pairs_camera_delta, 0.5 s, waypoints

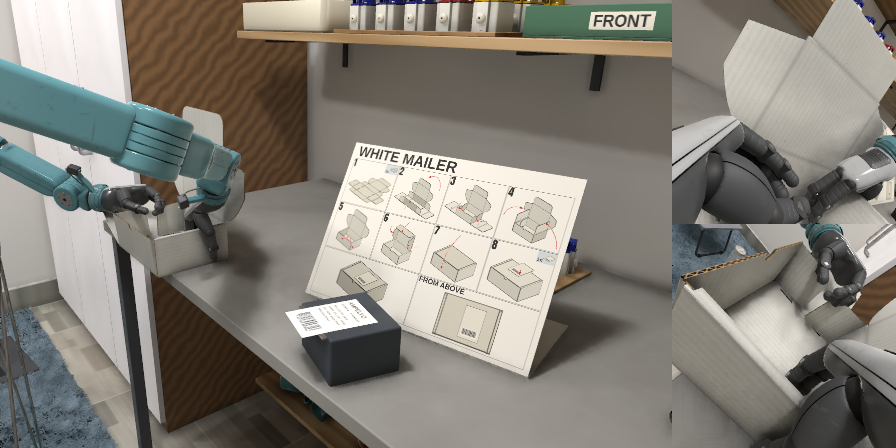R -273 56 1167, 13 94 32, -63 -17 76, 51, tips 15 19 125, 21 85 125, 4 85 126. L -416 -32 1238, 63 44 -63, -77 30 -56, 10, tips 19 -35 124, 21 -62 126, 5 -56 123. Base. Camera 1269, 2 -94 -33

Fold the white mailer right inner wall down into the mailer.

R: position x=+6 y=+4 z=-4 rotation rx=-0.1 ry=+0.0 rz=+0.0 grip=-6 thumb thumb_x=+0 thumb_y=+6 thumb_z=+0 index index_x=+0 index_y=+0 index_z=+0 middle middle_x=+0 middle_y=+0 middle_z=-1 | L: position x=+0 y=+3 z=+3 rotation rx=-0.6 ry=-0.3 rz=+0.7 grip=+5 thumb thumb_x=-3 thumb_y=+2 thumb_z=+0 index index_x=+0 index_y=+0 index_z=+0 middle middle_x=-2 middle_y=-5 middle_z=+2 | base forward=+0 left=+0 turn_left=+0.0
